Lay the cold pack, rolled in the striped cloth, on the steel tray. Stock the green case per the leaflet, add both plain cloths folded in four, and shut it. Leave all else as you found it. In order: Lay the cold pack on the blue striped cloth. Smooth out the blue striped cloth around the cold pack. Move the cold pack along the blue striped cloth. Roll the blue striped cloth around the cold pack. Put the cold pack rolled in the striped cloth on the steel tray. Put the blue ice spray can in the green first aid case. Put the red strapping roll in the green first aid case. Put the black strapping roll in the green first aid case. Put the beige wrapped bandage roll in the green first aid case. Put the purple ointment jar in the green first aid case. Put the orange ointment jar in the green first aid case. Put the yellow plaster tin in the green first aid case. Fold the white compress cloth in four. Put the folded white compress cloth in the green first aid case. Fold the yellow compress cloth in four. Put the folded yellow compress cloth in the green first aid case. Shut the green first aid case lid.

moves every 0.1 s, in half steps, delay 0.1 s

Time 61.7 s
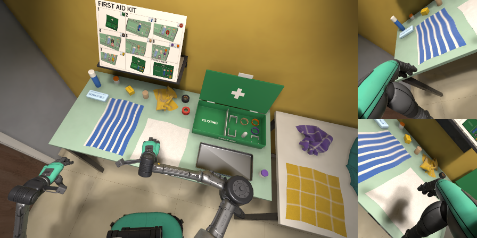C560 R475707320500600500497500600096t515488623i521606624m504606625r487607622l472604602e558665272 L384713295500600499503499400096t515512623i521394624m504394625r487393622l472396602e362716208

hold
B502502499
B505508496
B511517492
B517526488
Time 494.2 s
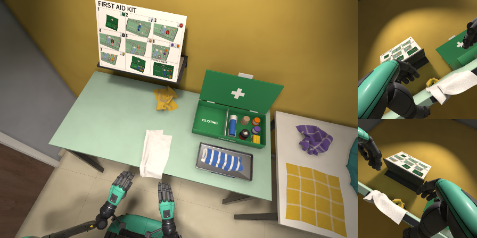C560 R490749284485535592494406534078t515500625i521593625m504594625r488594622l473591608e553709188 L450747295545541579480591464064t515493625i521414625m504413625r488413622l472411609e352714223

R501518502516494503500 L510524497521516487500
R501518502516494503500 L508522498519520487500
R501518502516494503500 L506518498517522488500
R501512502513496502500 L504512501512518492500
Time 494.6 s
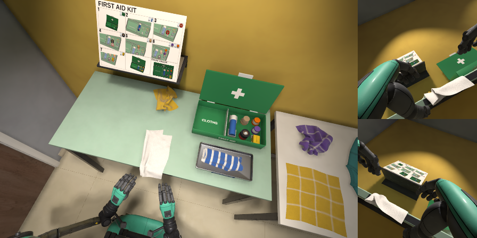C560 R490753285479523595495403522078t515500625i521593625m504594625r488594622l473591608e549713192 L453751294558523578487597481064t515493625i521414625m504413625r488413622l472411609e357716230

R501508502507498502500 L503508501507512496500
hold
hold
R500498500500500500500 L500498500500500500500
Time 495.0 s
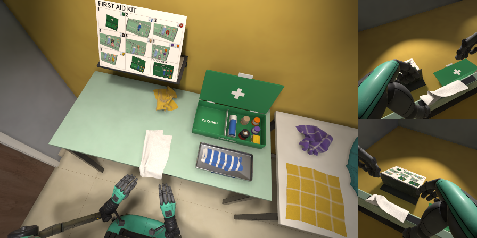C560 R490754285478518596496402517078t515500625i521593625m504594625r488594622l473591608e548714193 L453752294564517574489598487064t515493625i521414625m504413625r488413622l472411609e358717232

L500500500
L500500500
R498500501
R497500505 L501500504
R493500511 L503500510
R490498522 L508502518
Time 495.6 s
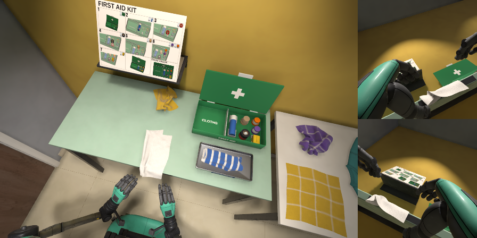C560 R489754286478518596496402517078t515500625i521593625m504594625r488594622l473591608e547714194 L454752295564517574489598487064t515493625i521414625m504413625r488413622l472411609e359717233

R487496532 L512504523
R484498535 L513504527
R484498535 L514502529
R488498535502500499500 L514500529
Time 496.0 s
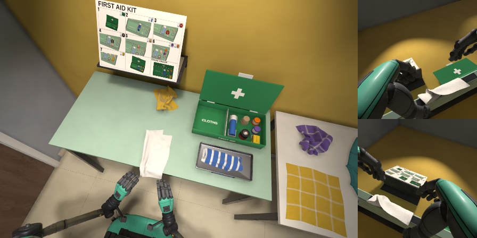C560 R486754292478518596496402517078t515500625i521593625m504594625r488594622l473591608e544716198 L456753300565517574489599487064t515493625i521414625m504413625r488413622l472411609e362718235

R491498537 L514498529
R493500538 L512500530
R495500537 L513500527
R496498527 L509500520
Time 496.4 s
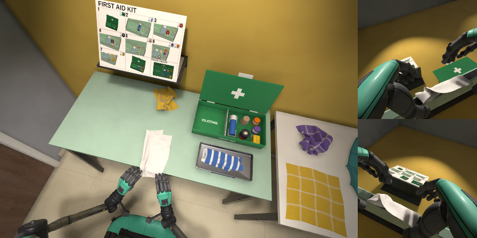C560 R485753299478517596496401516078t515500625i521593625m504594625r488594622l473591608e541717202 L459753305565517574489599487064t515493625i521414625m504413625r488413622l472411609e365719238

R497498516 L506498513
R498500507 L504500505
hold
hold
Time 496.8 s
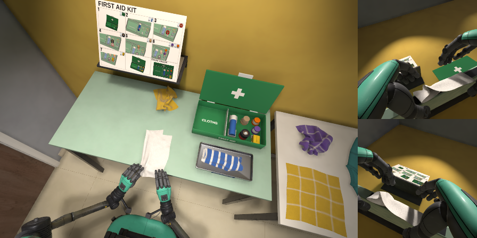C560 R484753304478517596496401516078t515500625i521593625m504594625r488594622l473591608e539718205 L460753309564517574489598487064t515493625i521414625m504413625r488413622l472411609e367719240

hold
hold
hold
R501500497
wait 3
R500498500t500505500i500495500m500494500r500495500l500494501 L498498501t500496500i500505500m500505500r500505500l500506500
Rt500511500i500489500m500489500r500489500l500488501
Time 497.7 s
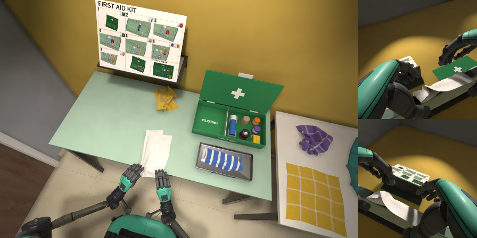C560 R484753303478517596496401516078t515500625i521593625m504593625r488594622l473591608e540718204 L460753309564517574489598487064t515493625i521414625m504413625r488413622l472412609e367719240

R500494500t500511500i500488500m500488500r500488500 L500496500i500505500m500505500r500505500l500505500
R500492500t500511500i500489500m500488500r500488500l499494499 L500494500t500496500i500505500m500505500r500505500l500505500
R500492500498498501500t500510500i500488500m500488500r500488500l499494499 L500492500i500505500m500505500r500505500l500505500
R500492500t500510500i500489500m500489500r500489500l500497500 L500494500500498500500t500496500i500505500m500505500r500505500l500505500
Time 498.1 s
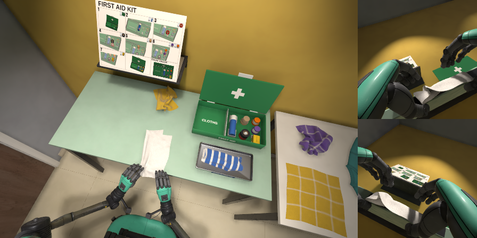C560 R484752303478517596496401517051t515513625i521579626m504579625r488579622l473578610e541717204 L460752309564517574488598487053t515488625i521421625m504420625r488420622l472420609e366719240

R500494500t500509500i500495500m500495500r500495500l500496500 L500494500t500496500i500505500m500505500r500505500l500505500
R500496500t500503500i500497500m500497500r500497500l500497500 Lt500496500i500505500m500505500r500505500l500505500
Rt500503500 Lt500495500i500505500m500505500r500505500l500505500
Rt500504499i500495499m500498500r500493500l500493500 Lt500495500i500505500m500505500r500505500l500505500
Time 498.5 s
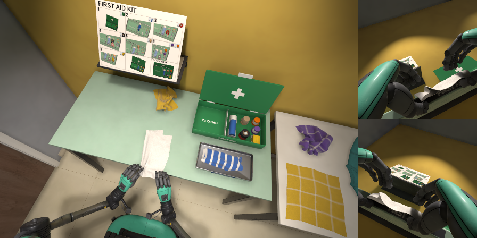C560 R484751303477518596496402517034t515522625i521571626m504571625r488572622l472574610e541717204 L460751309564517575489598487043t515484625i521426625m504426625r488425622l472425609e366719239

Rt500502500i500499500m500499500r500499500l500499500 Lt500495500i500505500m500505500r500505500l500505500
Rr500501500l500501500 Lt500495500i500505500m500505500r500505500l500505500
Lt500495500i500505500m500505500r500505500l500505500
Lt500494500i500505500m500505500r500505500l500505500
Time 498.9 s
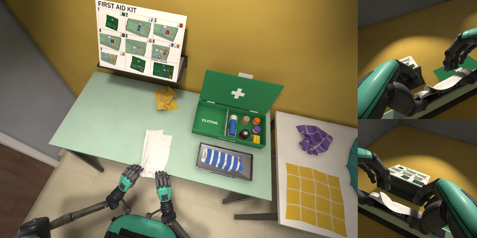C560 R484751303477518596496402517031t515524625i521569625m504570625r488570622l472571609e541717204 L460751309564517575489598487030t515478625i521433625m504433625r488432622l472432609e366719239

Lt500494500i500505500m500505500r500505500l500505500
Lt500494500i500505500m500505500r500505500l500505500
Lt500494500i500505500m500505500r500505500l500505500
Lt500494500i500505500m500505500r500505500l500505500
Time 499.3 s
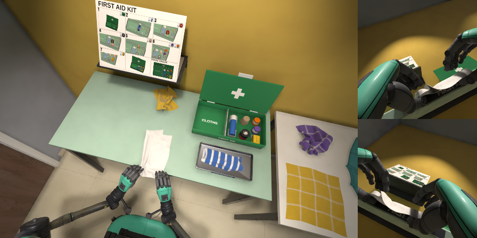C560 R484751303477518596496402517031t515524625i521569626m504570625r488570622l472572609e541717204 L460751309564517575489598487018t515472625i521438625m504438625r488438622l472438609e366719239

Lt500494500i500505500m500505500r500505500l501505500
Lt500494500i500505500m500505500r500505500l501506500
Lt500494500i500506500m500505500r500505500l500505500
Lt500494500i500506500m500505500r500505500l500505500
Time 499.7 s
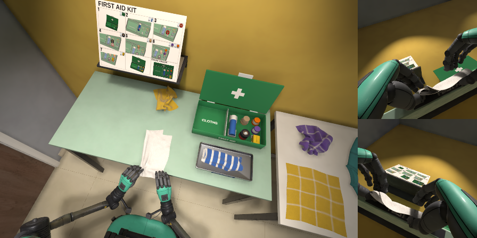C560 R484751303477518596496402517031t515524625i521569626m504570625r488570622l472572609e541717204 L460751309564517575489598487004t515464625i521445626m504445625r488445622l473445609e366719239

Lt500494500i500506499m500505500r500505500l500505500
Lt500493499i500506498m500506499r500506500
Li500504499m500504499
Lt501486495i499509497m500504498
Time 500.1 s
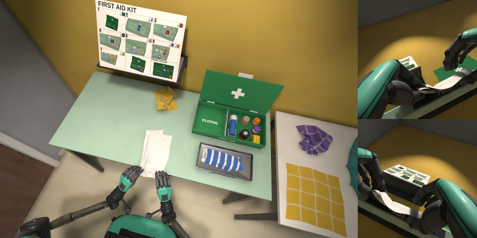C560 R484751303477518596496402517031t515524625i521569626m504570625r488570622l472572609e541717204 L460751309564517575489598487000t515462626i522448626m504449626r488451622l472451609e366719239

Lt502476490i498514494m501506496
Lt503469486i498518492m501508495
hold
hold
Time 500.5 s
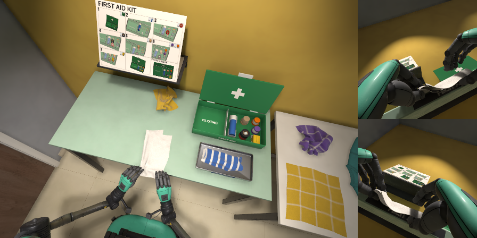C560 R484751303477518596496402517031t515524625i521569626m504570625r488570622l472572609e541717204 L460751309564517575489598487000t514461625i519447626m504449626r488453622l472451609e366719239

L499498498
L498498492
R500498500 L495498485
L495498478499502498500
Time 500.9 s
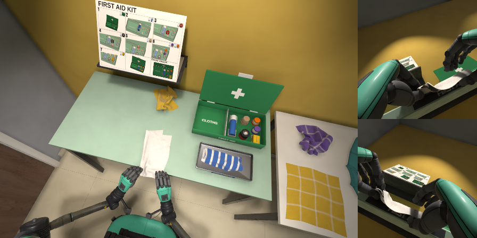C560 R484751303477518596496402517031t515524625i521569626m504570625r488570622l472572609e541717204 L460751308564518575489598487000t513461625i517447626m504449626r488453622l472451609e365719239

L496498482
L498500488
hold
hold
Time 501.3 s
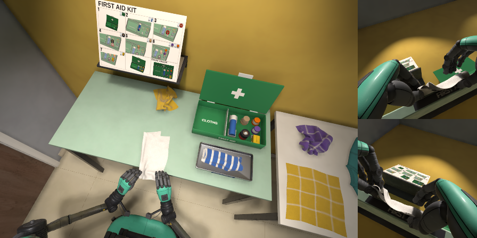C560 R484751303477518596496402517031t515524625i521569626m504570625r488570622l472572609e541717204 L459751305565517574489599487000t513461625i517447626m504449626r488453622l472451609e364718238

L500498500
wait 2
R499500503t500503500i500497500m500498500r500497500l500498500
R497502503502502499500t500506500i500494500m500495500r500494500l500495500
hold
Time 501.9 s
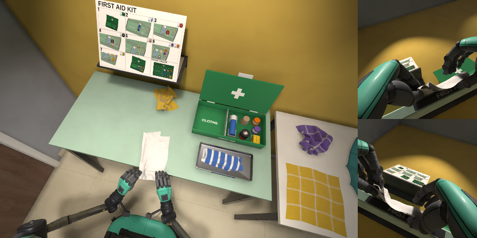C560 R484751304477518596496402517030t515524625i521569626m504569625r488570622l472572609e541717204 L459751304565517574489599487000t513461625i517447626m504449626r488453622l472451609e364718238

Rt500505500i500494500m500495500r500494500l500495500
Rt500505500i500494500m500495500r500494500l500494500
Rt500505500i500494500m500495500r500494500l500494500
Rt500505500i500494500m500495500r500494500l500494500
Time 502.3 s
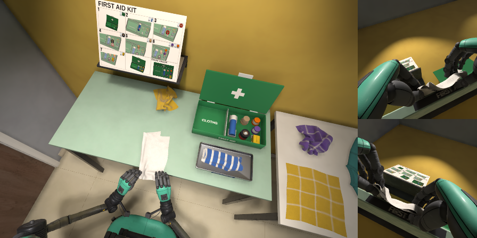C560 R484751304478517596496401516016t515531625i521561626m504563625r488562622l472565610e540717204 L459751304565517574489599487000t513461625i517447626m504449626r488453622l472451609e364718238

Rt500505500i500494500m500495500r500494500l501494500
Rt500505500i500494500m500495500r500494500l501494500
Rt500505500i500493500m500495500r500494500l500494500
Rt500506500i500493499m500495500r500494499l500494500
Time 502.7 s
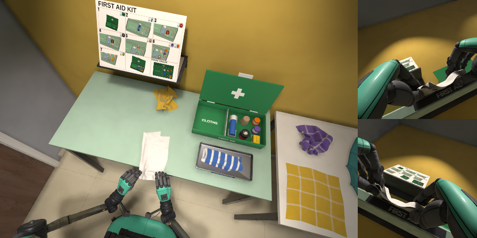C560 R484751304478517596496401516002t515537625i521553626m504556625r488554622l473557610e540717204 L459751304565517574489599487000t513461625i517447626m504449626r488453622l472451609e364718238

Rt500506500i500494498m500495500r500494499l500494500
Rt500509499m500494499l500495499
Rt500504498m500493499
Rt501511496i499495498m501497498r500499500
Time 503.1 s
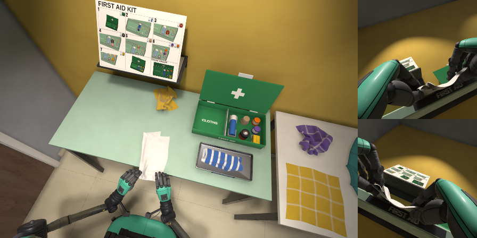C560 R484751304478517596496401516000t515538626i522551626m504553626r487548621l472550610e540717204 L459751304565517574489599487000t513461625i517447626m504449626r488453622l472451609e364718238

Rt502521492i498489496m501495497
Rt503531488i498485494m501493496
Rt503532486i498484493m501492496
hold
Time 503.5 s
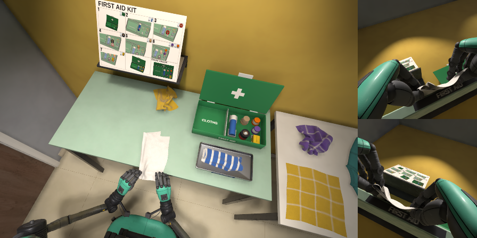C560 R484751304478517596496401516000t515539625i523551626m504552626r487547622l472549609e540717204 L459751304565517574489599487000t513461625i517447626m504449626r488453622l472451609e364718238

Rt503530487m501490495
Ri499483493
hold
hold
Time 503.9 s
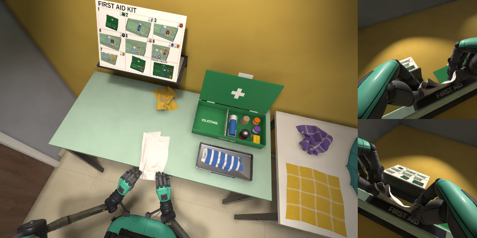C560 R484751304478517596496401516000t513541625i521551626m505553627r487547621l472549609e540717204 L459751304565517574489599487000t513461625i517447626m504449626r488453622l472451609e364718238

hold
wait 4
R499494498 L501492502
R501484497498500501500 L500484506498500501500
R503470495494500502500 L500468513496500501500
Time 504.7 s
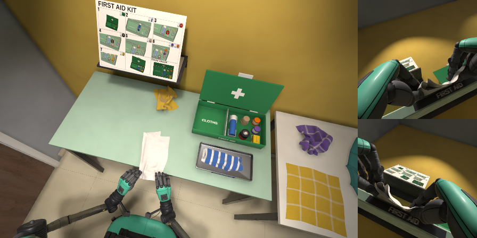C560 R484751304478517596496401517000t514541625i522551626m505552626r487547621l472549609e542717204 L459750305565517574489598486000t513461625i517447626m504449626r488453622l472451609e363718238

R503458495492500502500 L499456515494500502500
R501452496492500502500 L501448516492500502500
R502452499494500502500 L503450516492500502500
R503452503492500502500 L504448518492500502500
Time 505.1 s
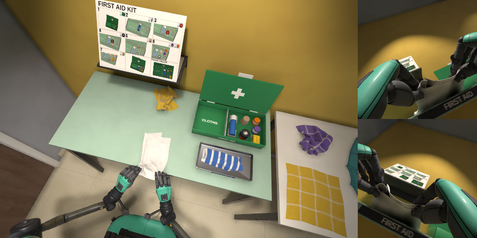C560 R484742303477522595497402522000t514541625i522551626m505552626r487547621l472549609e547713200 L459741308564522573488598482000t513461625i517447626m504449626r488453622l472451609e358715238

R503450510490500503500 L504448518492500502500
R504448511490498501500 L502448518492500502500
R505448515492498501500 L501448516490498503500
R506448519492500502500 L504448518490498501500
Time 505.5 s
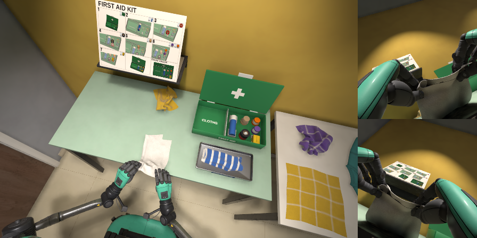C560 R485732305477528593498404529000t514541625i522551626m505552626r487547621l472549609e552710198 L460730312564528572486596476000t513461625i517447626m504449626r488453622l472451609e354712239

R505448522490500503500 L504448518490500501500
R505448522490500503500 L502448518490500503500
R505448522490500503500 L501448516490500503500e496500493
R507448521490500503500 L504448518492500501500
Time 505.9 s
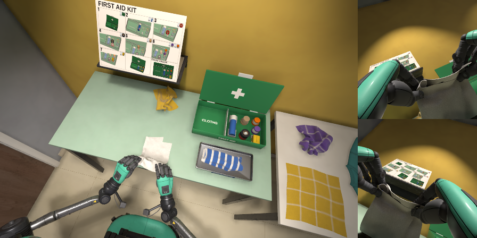C560 R486721310476534591501406535000t514541625i522551626m505552626r487547621l472549609e555707198 L461720316563535570484593468000t513461625i517447626m504449626r488453622l472451609e352711238

R507448521492500501500 L504448518492500501500
R506448519492500501500 L504450520492500502500
R504450520492500502500 L504450520492500502500
R505450522492500502500 L504448520492500502500
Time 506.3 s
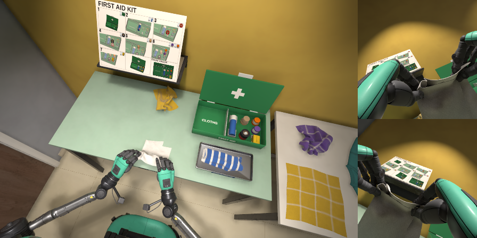C560 R487712314476539589502409541000t514542625i523551626m505552626r487547621l472549609e556706200 L462711319563539567483591463000t513461625i517447626m504449626r488453622l472451609e353711238

R505450522492500502500 L505448522492500501500
R507450521492500502500 L505450522490500501500
R507450521490500501500 L505450522490500503500
R505450522490500501500 L504450520490500503500
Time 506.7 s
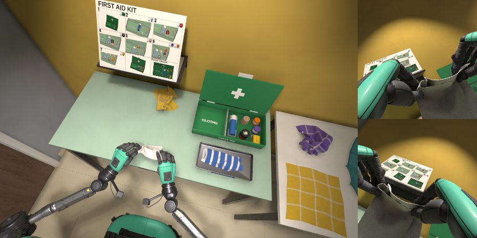C560 R488700319475545586504412547000t514542625i523551626m505552626r487547621l472549609e559702205 L463699324562545564481588457000t513461625i517447626m504449626r488453622l472451609e352706248

R504450520492500502500 L504450520492498502500
R505450515492500502500e516464530 L504450518492498502500
R504448513490500501500 L502448514490500503500
R504448511492500501500 L502446512492502501500
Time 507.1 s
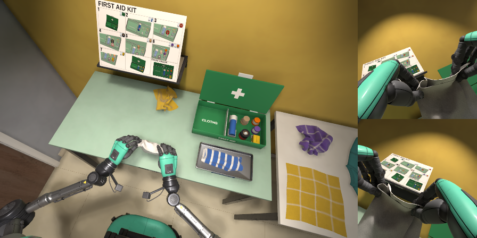C560 R489690323474550583505415552000t514542625i523551626m505552626r487547621l472549609e562695212 L464688328561550562480585451000t513461625i517447626m504449626r488453622l472451609e352698257

R503450510494500502500 L501448510492500501500
R502448508494500502500 L501448508494500502500e499460534
R502446508494500502500 L502446508494500502500e498458532
R502446508494500500500 L502446508494500502500
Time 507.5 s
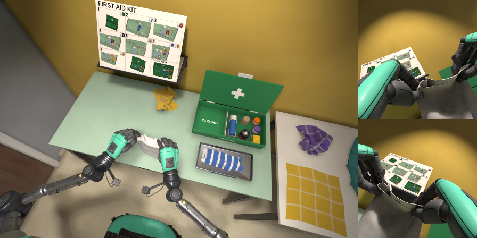C560 R489679325473553580506418557000t514542625i523551626m505552626r487547621l472549609e564689217 L465678330560554559479582447000t513461625i517447626m504449626r488453622l472451609e351690264

R502448506494500500500 L502448506494500502500
R501462502 L499462503
R500476500498500501500 L498474501498500501500
R500488500
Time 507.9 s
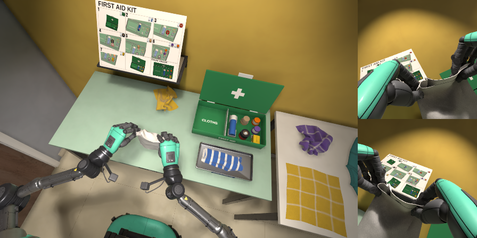C560 R490670326473556578506420560000t514542625i523551626m505552626r487547621l472549609e565684220 L465669331560556557478580444000t513461625i517447626m504449626r488453622l472451609e352685268

L500494500
hold
hold
hold
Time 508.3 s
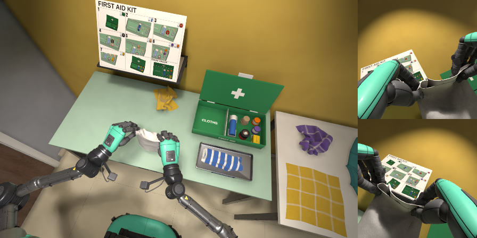C560 R490669326473556578506420560000t514542625i523551626m505552626r487547621l472549609e565683220 L465667331560557557478580444000t513461625i517447626m504449626r488453622l472451609e352685269

hold
hold
hold
hold
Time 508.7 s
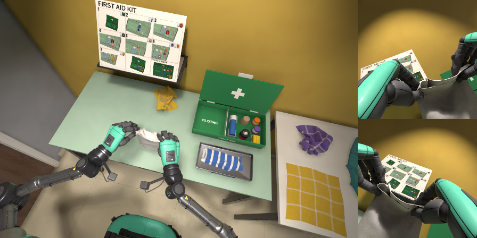C560 R490669326473556578506420560000t514542625i523551626m505552626r487547621l472549609e565683220 L465667331560556557478580444000t513461625i517447626m504449626r488453622l472451609e352685269

hold
hold
hold
hold
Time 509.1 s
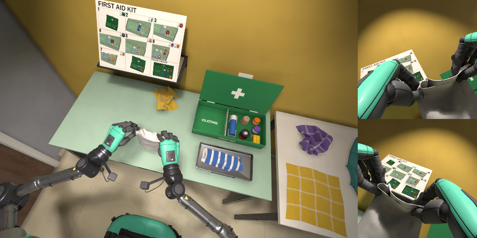C560 R490669326473556578506420560000t514542625i523551626m505552626r487547621l472549609e565683220 L465667331560556557478580444000t513461625i517447626m504449626r488453622l472451609e352685269

hold
R501500510 L501500510
R504500524 L501500523
R506500544 L504500543
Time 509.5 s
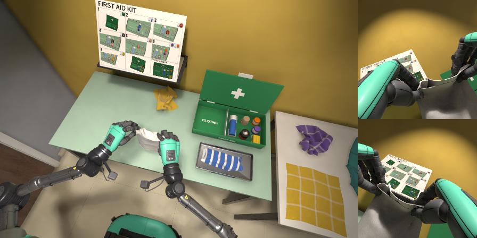C560 R490669328473556578506420560000t514542625i523551626m505552626r487547621l472549609e564684222 L465668334560556557478580444000t513461625i517447626m504449626r488453622l472451609e353685269

R507502559e484496535 L505502559
R507504565e482496535 L505504566
R508506563e480498534 L506508563
R507508559 L505506559
